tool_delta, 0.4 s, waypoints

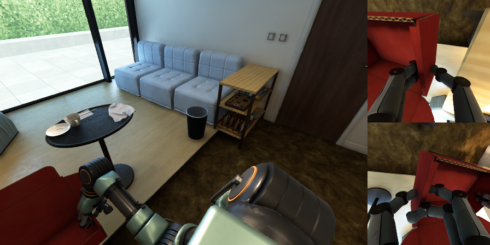R -338 639 282, -30 93 -21, -34 -31 -89, 1, tips 0 -30 139, 12 -2 136, -12 -22 97. L -488 643 131, -3 90 44, -64 32 -70, 4, tips 0 11 145, 12 -10 147, -12 -11 146. Base. Head -54 36. Camera 1562, 0 58 81, 100 0 0

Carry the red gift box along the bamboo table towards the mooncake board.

R500499499500500499499t500505499i500485487m500500499 L500501500500500500496t500480490i500516492m500520490 B500440504 E500500
